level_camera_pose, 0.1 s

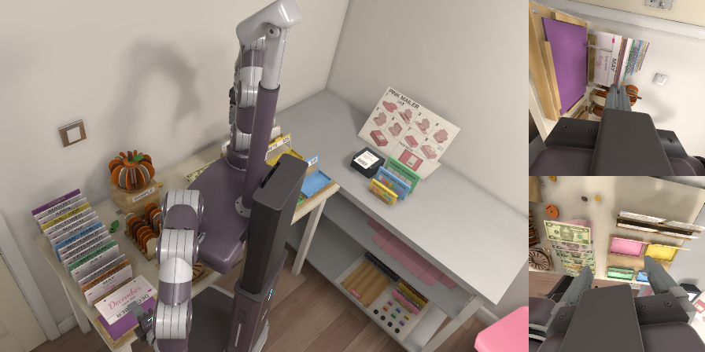R 38 1062 1366, 0 100 0, 44 0 90, 94. L -243 1291 633, -68 20 70, -15 -98 14, 3. Base. Camera 1434, 9 71 70, 99 -13 0
R510766591500600500544500590094 L439823408432520570485402514003 B500500500

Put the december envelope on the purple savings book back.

L439823408432520570485402514000
